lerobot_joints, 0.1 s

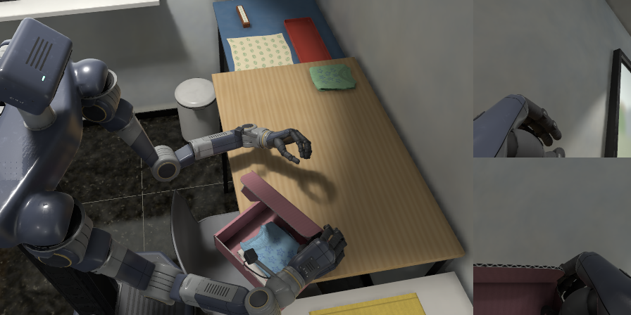R joints 4 38 20 76 71 -66 -35, 656 -156 1100, 42 79 -45, 70 4 71, 14, tips 14 34 122, 21 61 124, 4 65 124, -12 70 121, -27 65 109. L joints -3 31 29 58 104 -66 -59, 644 135 1035, 39 -92 -5, -64 -23 -73, 9, tips 15 -34 124, 21 -59 125, 4 -59 125, -12 -59 122, -27 -62 109. Torso joints 601. Base. Camera 445 -641 1996, 1 63 -78, 100 -3 -1
{"right_j1.pos": 4.1, "right_j2.pos": 38.4, "right_j3.pos": 19.5, "right_j4.pos": 76.0, "right_j5.pos": 71.3, "right_j6.pos": -65.7, "right_j7.pos": -35.2, "right_grip.pos": 14, "right_thumb_x.pos": 14.1, "right_thumb_y.pos": 34.2, "right_thumb_z.pos": 122.4, "right_index_x.pos": 20.8, "right_index_y.pos": 60.7, "right_index_z.pos": 123.6, "right_middle_x.pos": 4.2, "right_middle_y.pos": 65.4, "right_middle_z.pos": 124.3, "right_ring_x.pos": -12.5, "right_ring_y.pos": 70.0, "right_ring_z.pos": 120.9, "right_little_x.pos": -27.1, "right_little_y.pos": 65.2, "right_little_z.pos": 109.2, "left_j1.pos": -3.5, "left_j2.pos": 31.1, "left_j3.pos": 29.2, "left_j4.pos": 57.8, "left_j5.pos": 103.9, "left_j6.pos": -66.3, "left_j7.pos": -58.8, "left_grip.pos": 10, "left_thumb_x.pos": 15.4, "left_thumb_y.pos": -34.3, "left_thumb_z.pos": 124.0, "left_index_x.pos": 21.1, "left_index_y.pos": -58.5, "left_index_z.pos": 125.2, "left_middle_x.pos": 3.8, "left_middle_y.pos": -58.7, "left_middle_z.pos": 125.5, "left_ring_x.pos": -12.3, "left_ring_y.pos": -59.3, "left_ring_z.pos": 121.8, "left_little_x.pos": -27.3, "left_little_y.pos": -61.6, "left_little_z.pos": 109.2, "t1.pos": 601.4, "forward.pos": 0.0, "left.pos": 0.0, "turn_left.pos": 0.0}

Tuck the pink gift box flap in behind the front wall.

{"right_j1.pos": 3.5, "right_j2.pos": 38.6, "right_j3.pos": 15.8, "right_j4.pos": 85.1, "right_j5.pos": 59.8, "right_j6.pos": -65.0, "right_j7.pos": -26.5, "right_grip.pos": 39, "right_thumb_x.pos": 15.0, "right_thumb_y.pos": 17.1, "right_thumb_z.pos": 124.4, "right_index_x.pos": 20.7, "right_index_y.pos": 75.7, "right_index_z.pos": 125.6, "right_middle_x.pos": 4.2, "right_middle_y.pos": 76.4, "right_middle_z.pos": 125.3, "right_ring_x.pos": -12.5, "right_ring_y.pos": 77.0, "right_ring_z.pos": 121.9, "right_little_x.pos": -27.1, "right_little_y.pos": 77.2, "right_little_z.pos": 109.2, "left_j1.pos": -3.5, "left_j2.pos": 31.1, "left_j3.pos": 29.2, "left_j4.pos": 57.8, "left_j5.pos": 103.9, "left_j6.pos": -66.3, "left_j7.pos": -58.8, "left_grip.pos": 10, "left_thumb_x.pos": 15.9, "left_thumb_y.pos": -34.9, "left_thumb_z.pos": 124.0, "left_index_x.pos": 21.2, "left_index_y.pos": -58.6, "left_index_z.pos": 125.2, "left_middle_x.pos": 3.8, "left_middle_y.pos": -58.7, "left_middle_z.pos": 125.5, "left_ring_x.pos": -12.2, "left_ring_y.pos": -59.4, "left_ring_z.pos": 121.8, "left_little_x.pos": -27.3, "left_little_y.pos": -61.2, "left_little_z.pos": 109.2, "t1.pos": 601.4, "forward.pos": 0.1, "left.pos": -0.1, "turn_left.pos": 0.0}
